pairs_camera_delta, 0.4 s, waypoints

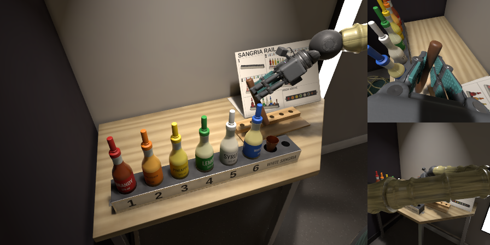R 256 -109 742, -74 53 41, 20 -41 89, 20. Camera 623, -6 -79 -61

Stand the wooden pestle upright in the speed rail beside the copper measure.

position x=+78 y=+39 z=-46 rotation rx=+8.7 ry=-22.1 rz=+6.1 grip=-20
